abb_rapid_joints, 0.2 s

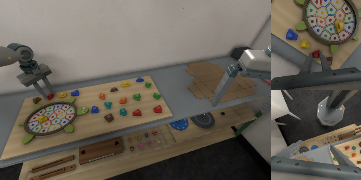R joints 104 52 -78 129 -68 103 -100, 439 -241 263, 0 0 -100, 0 100 0, 128. L joints 104 76 -118 92 -87 75 -95, 530 597 35, 0 0 -100, -94 33 0, 31. Torso joints 646. Base. Camera 134 18 574, 69 14 -71, 20 -98 0
T_ROB_R: MoveAbsJ [104.0,52.0,-77.5,128.5,-68.2,102.6,-100.1], vmax, fine, tool0;
T_ROB_R: g_MoveTo 128.0;
T_ROB_L: MoveAbsJ [104.4,75.8,-118.5,91.6,-86.6,75.3,-94.9], vmax, fine, tool0;
T_ROB_L: g_MoveTo 31.3;
Set_torso [645.7];
Set_base [0.0,0.0,0.0];

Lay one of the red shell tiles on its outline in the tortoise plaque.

T_ROB_L: MoveAbsJ [104.4,75.5,-118.6,91.8,-87.0,75.4,-94.5], vmax, fine, tool0;
T_ROB_L: g_MoveTo 6.1;
